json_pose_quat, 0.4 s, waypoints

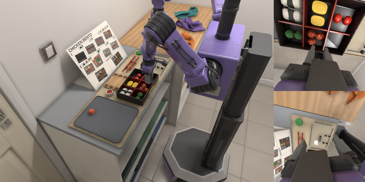R 464 -260 217, 0 0 -100, -93 -37 -1, 94. L 380 89 84, 0 0 -100, -1 -100 0, 31. Base. Camera 34 916 850, 34 -64 -69, -90 -43 -4
{"right": {"position": [0.464, -0.260, 0.217], "rotation": [0.003, -0.827, 0.562, 0.000], "gripper": 0.094}, "left": {"position": [0.380, 0.089, 0.084], "rotation": [0.000, -1.000, 0.005, 0.002], "gripper": 0.031}, "base": [0.000, 0.000, 0.000]}

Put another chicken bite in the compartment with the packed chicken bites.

{"left": {"position": [0.381, 0.089, 0.084], "gripper": 0.000}}
